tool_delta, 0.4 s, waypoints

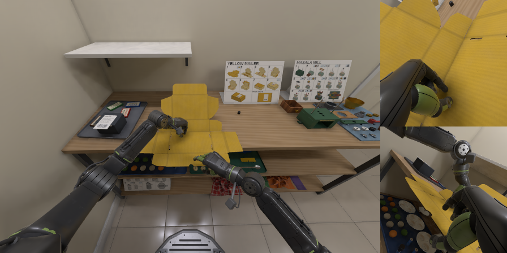R 45 521 300, -50 77 41, -60 -64 47, 36, tips 15 12 125, 15 81 126, 6 44 74, -10 40 66, -22 39 60. L -41 523 496, 8 99 8, -63 11 -77, 2, tips 15 -35 124, 16 -60 126, 6 -44 75, -10 -40 66, -22 -39 60. Base. Head 0 43. Camera 542, 0 68 73, 100 0 0

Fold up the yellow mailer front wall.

R468511517490492510500t500500500i500500500m500500500r500500500l500500500 L500507512500500500502t500503501i500500500m500500500r501501499l500500500 B500500500 E499500
